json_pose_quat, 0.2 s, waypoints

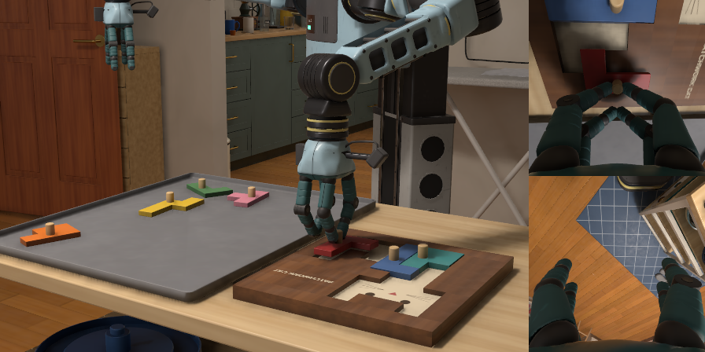R 518 -213 1029, 1 -1 -100, 0 100 -1, 112, tips 19 -66 131, 19 66 131, -19 66 131, -19 -66 131. L 315 605 847, 2 5 -100, 76 65 5, 8, tips 19 13 131, 19 -12 131, -19 -5 129, -19 6 129. Base. Camera 702 1654 1188, -26 -94 -23, -96 27 -1
{"right": {"position": [0.518, -0.213, 1.029], "rotation": [0.004, 0.000, 1.000, -0.006], "gripper": 0.112, "thumb": [0.019, -0.066, 0.131], "index": [0.019, 0.066, 0.131], "middle": [-0.019, 0.066, 0.131], "ring": [-0.019, -0.066, 0.131]}, "left": {"position": [0.315, 0.605, 0.847], "rotation": [0.001, 0.416, 0.909, 0.027], "gripper": 0.008, "thumb": [0.019, 0.013, 0.131], "index": [0.019, -0.012, 0.131], "middle": [-0.019, -0.005, 0.129], "ring": [-0.019, 0.006, 0.129]}, "base": [0.000, 0.000, 0.000]}

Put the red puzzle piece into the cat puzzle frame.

{"left": {"position": [0.315, 0.603, 0.845], "gripper": 0.000, "thumb": [0.019, 0.004, 0.126], "index": [0.019, 0.004, 0.123], "middle": [-0.019, 0.005, 0.124], "ring": [-0.019, -0.004, 0.124]}}
